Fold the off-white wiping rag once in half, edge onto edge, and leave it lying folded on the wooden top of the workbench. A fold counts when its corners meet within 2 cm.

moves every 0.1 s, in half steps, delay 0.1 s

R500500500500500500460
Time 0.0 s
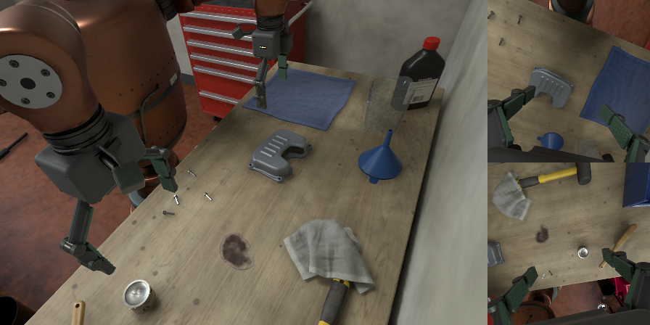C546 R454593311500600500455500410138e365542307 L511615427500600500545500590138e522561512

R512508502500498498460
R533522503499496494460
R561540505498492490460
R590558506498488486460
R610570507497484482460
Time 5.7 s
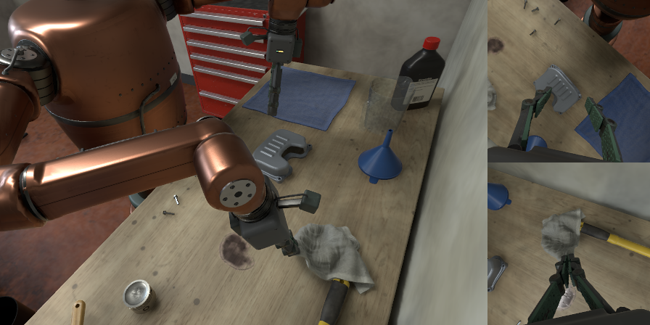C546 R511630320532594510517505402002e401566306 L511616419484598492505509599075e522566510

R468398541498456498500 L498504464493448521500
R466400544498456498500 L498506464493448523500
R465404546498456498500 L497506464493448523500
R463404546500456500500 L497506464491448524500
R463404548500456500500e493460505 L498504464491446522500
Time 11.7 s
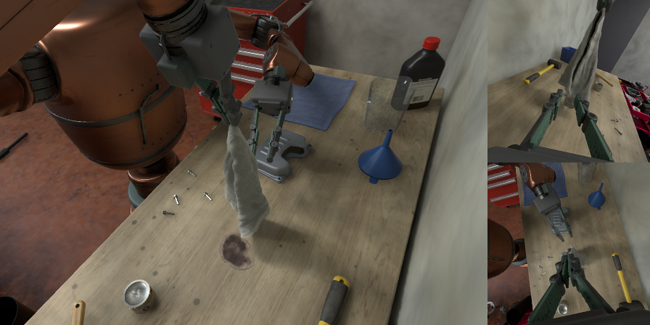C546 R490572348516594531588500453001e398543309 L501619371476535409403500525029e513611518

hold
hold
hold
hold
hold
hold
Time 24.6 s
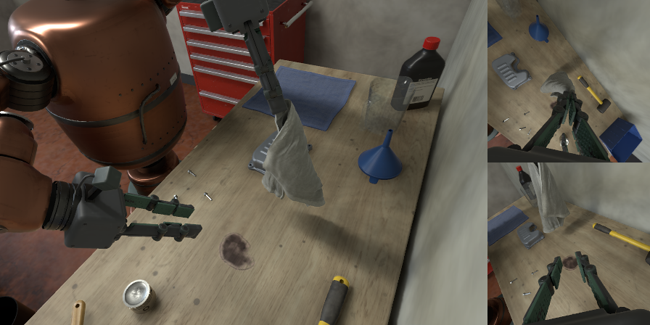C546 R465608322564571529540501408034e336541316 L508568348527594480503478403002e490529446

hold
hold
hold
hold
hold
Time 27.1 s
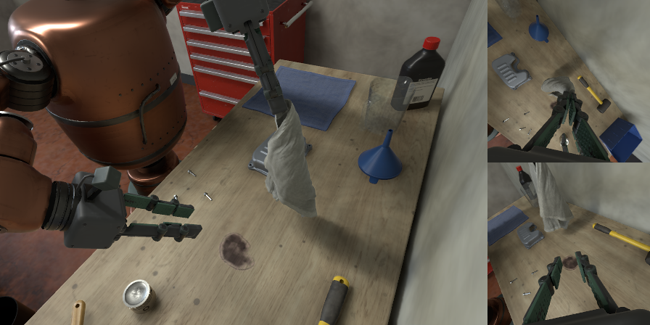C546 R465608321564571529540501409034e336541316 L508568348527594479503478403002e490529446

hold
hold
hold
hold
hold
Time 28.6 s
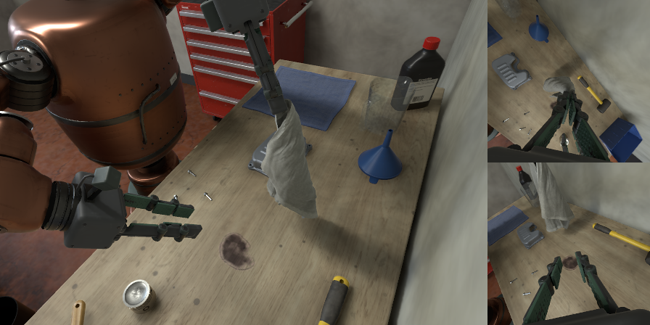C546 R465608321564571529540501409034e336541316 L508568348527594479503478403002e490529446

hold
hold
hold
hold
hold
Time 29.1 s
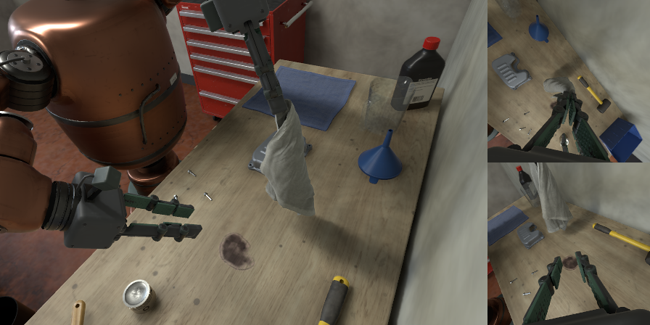C546 R465608321564571529540501409034e336541316 L508568348527594479503478403002e490529446

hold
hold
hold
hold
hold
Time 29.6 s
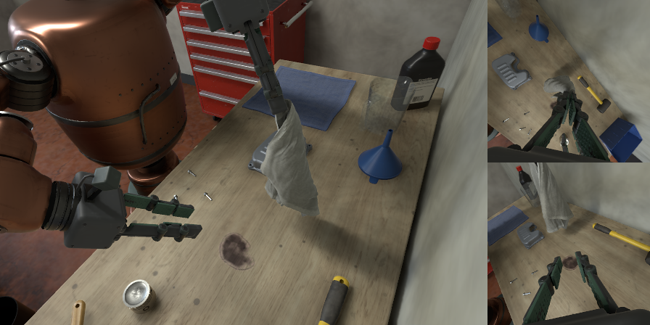C546 R465608321564571529540501409034e336541316 L508568348527594479503478403002e490529446

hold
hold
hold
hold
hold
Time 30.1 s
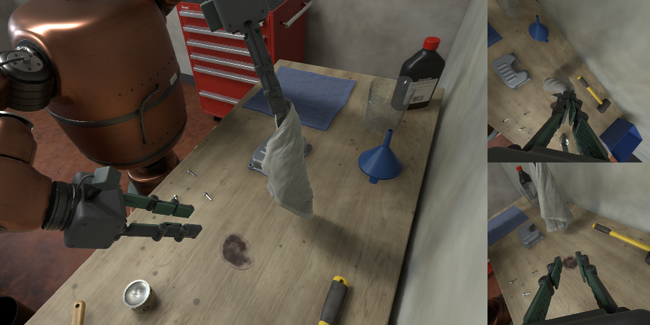C546 R465608321564571529540501409034e336541316 L508568348527594479503478403002e490529446

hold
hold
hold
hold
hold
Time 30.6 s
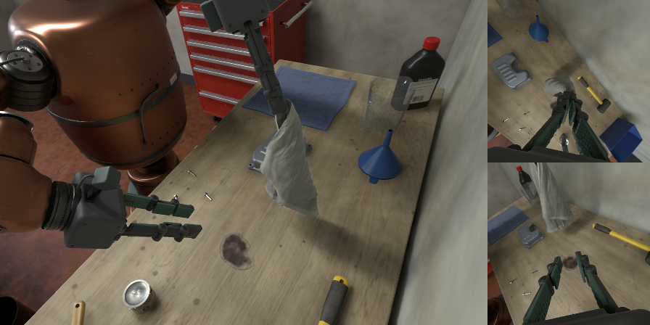C546 R465608321564571529540501409034e336541316 L508568348527594479503478403002e490529446

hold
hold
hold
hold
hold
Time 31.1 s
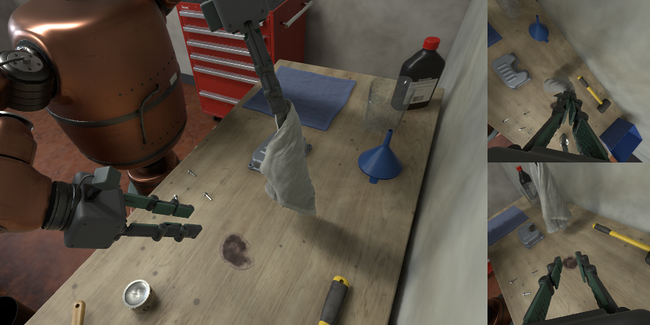C546 R465608321564571529540501409034e336541316 L508568348527594479503478403002e490529446

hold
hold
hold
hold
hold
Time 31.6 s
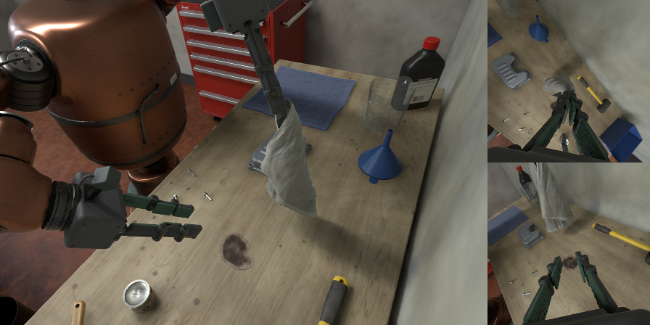C546 R465608321564571529540501409034e336541316 L508568348527594479503478403002e490529446

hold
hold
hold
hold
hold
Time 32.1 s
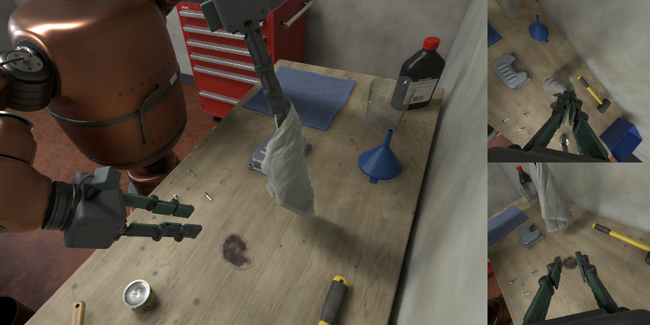C546 R465608321564571529540501409034e336541316 L508568348527594479503478403002e490529446

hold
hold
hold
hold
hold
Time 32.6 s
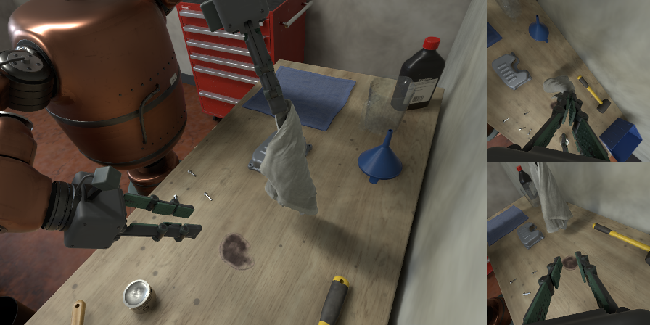C546 R465608321564571529540501409034e336541316 L508568348527594479503478403002e490529446

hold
R505504509500502498500 L503500504500488500500
R513508516501504496500 L503502508500476502500
R520512525501506494500 L504506514501458504500
R527514530503508491500 L502508516501446504500
R530516536503508491500 L503510518501438504500
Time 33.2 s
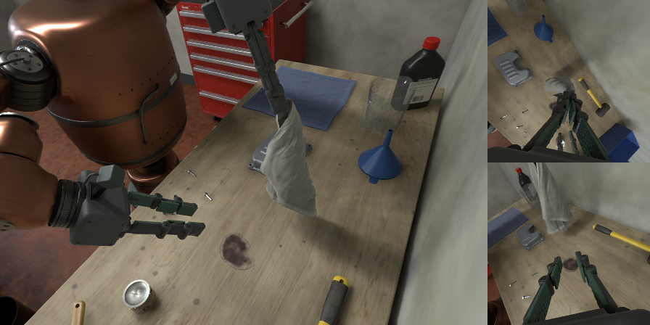C546 R467609324567569528538500408034e337542315 L509568350529594484518478404002e488529444

R532516538502508490500 L503510520501436504500
R532516540502508490500 L505510519501434506500
R532518540502508490500 L505512517501434506500
R532518540504506489500 L505512517501434506500
R532518538504506489500 L502514516501434504500
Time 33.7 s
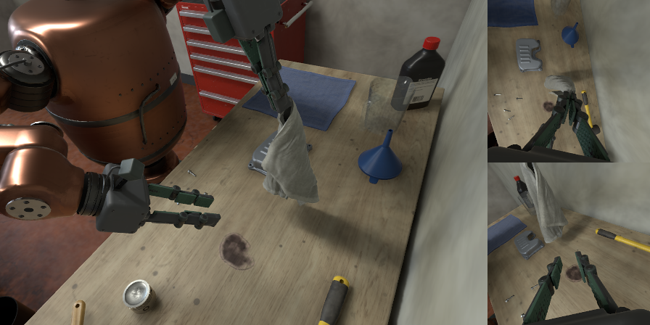C546 R473612330572565525533499406034e339544313 L510570353529595496555480419002e483529439

R532516538504506489500 L502514514501436504500
R532516540502508490500 L502518516501436504500
R530516540502508490500 L503528518501444504500
R533516542502508490500 L503540520501452504500
R532516540504508489500e525558480 L505552519498458502500
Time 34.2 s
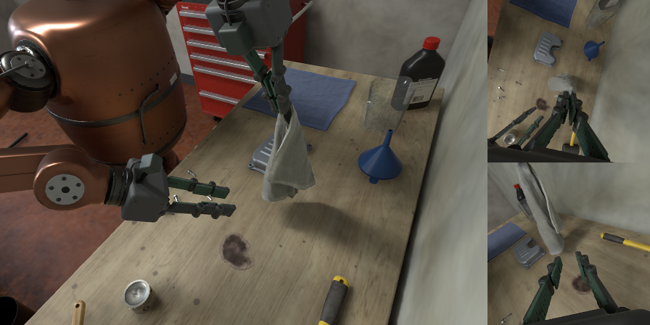C546 R480617339578559522528499404034e345554308 L510575356524596510587483454002e477534432

R532514538504508489500 L505558517498462502500
R527512530503506491500 L504558516498468502500
R522508525503504491500 L502552512499472504500
R512504514 L501536508
hold
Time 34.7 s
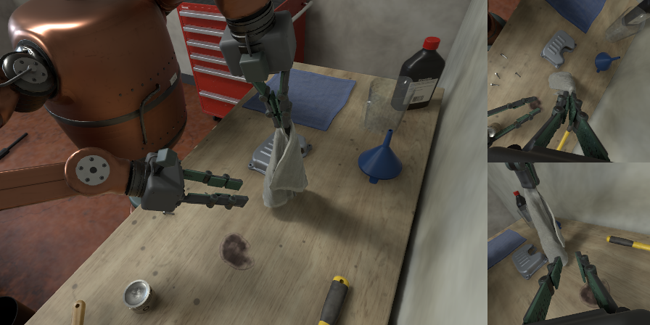C546 R486619345582554520524500403034e349563306 L511585359520597514595484475002e481538433

R503500504 L498506502500496500500
L498500502
R500500502
hold
hold
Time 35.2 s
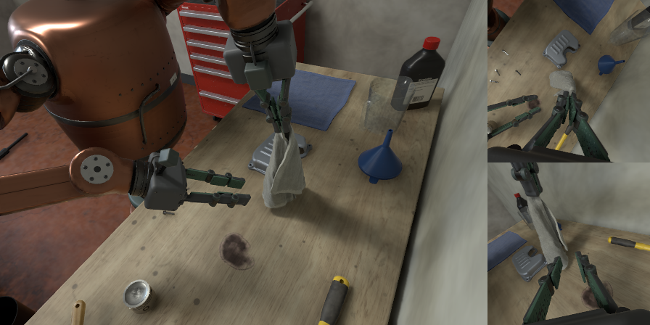C546 R486620346582553520524500403034e349566305 L511587359519597515596484479002e482540433

hold
R498498502 L500498502
L500498502
R500498502
hold
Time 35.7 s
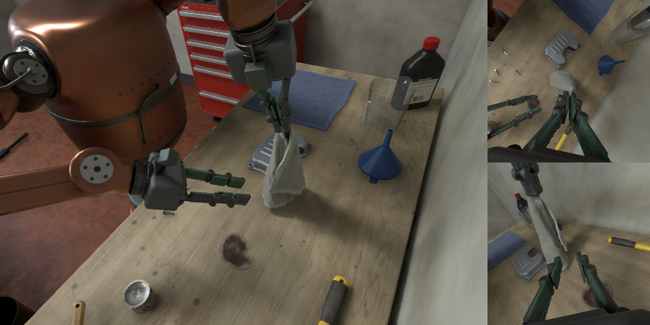C546 R486620346582553520524500403034e349566305 L511587359519597515596484479002e482540433

hold
hold
hold
hold
hold
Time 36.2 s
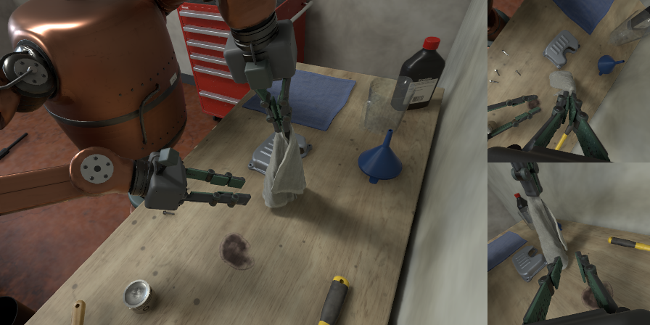C546 R486620346582553520524500403034e349566305 L511587359519597515596484479002e482539433

hold
hold
hold
hold
hold
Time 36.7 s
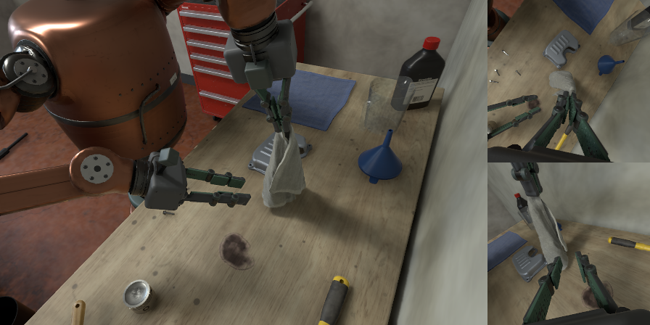C546 R486620346582553520524500403034e349566305 L511587359519597515596484479002e482539433

hold
hold
hold
hold
hold
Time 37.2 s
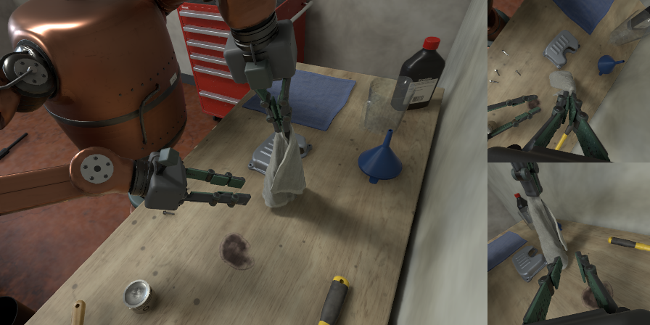C546 R486620346582553520524500403034e349566305 L511587359519597515596484479002e482539433

hold
hold
R506502501500492498490
R514506502501484496500
R523510503503476493500
R529510502505472491500
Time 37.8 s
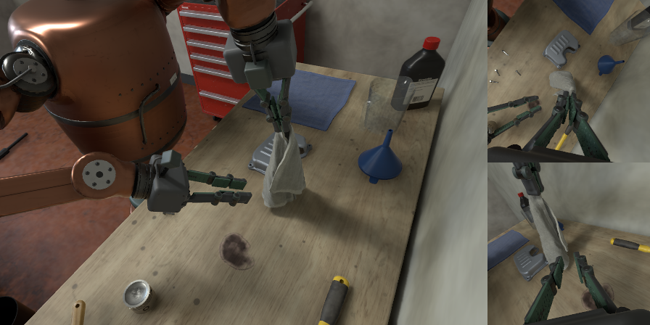C546 R488620346582552525529500404024e350566305 L511587359519597515596484479002e482539433

R529508502505472491500
R525506506503476491500
R519504507503482493500
R513504504501486496500
R510502498499490496500e543436505
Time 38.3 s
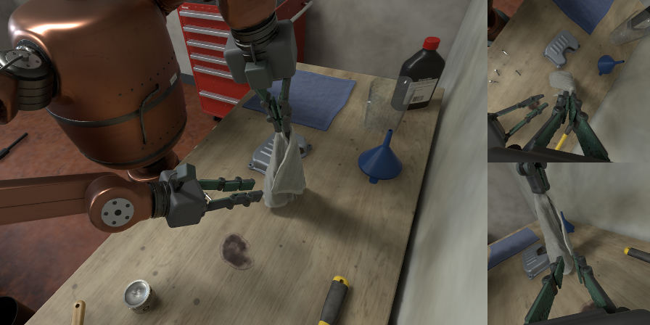C546 R493622347579546541546501411024e360556304 L511587359519597515596484479002e482539433

R512502496499492496500e546440507
R510502498500492498500e539452506
R508504501500492498500e539460506
R515508504500492500500e539480502
R524514510e540502498
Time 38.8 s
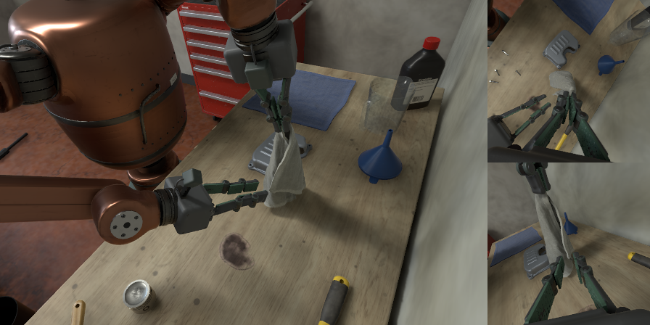C546 R495623347578544545551500414024e367548305 L511587359519597515596484479002e482539433

R533518515e540522494
R536520521500498500500
R536520521
R532518521
R523514517
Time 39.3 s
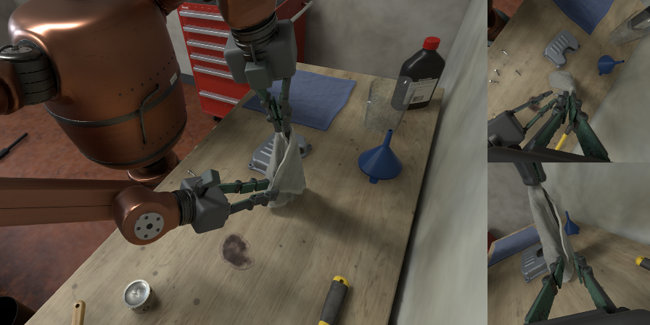C546 R502626350576544547553500415024e375551304 L511587359519597515596484479002e482539433

hold
hold
hold
hold
hold
R500498500500500500476
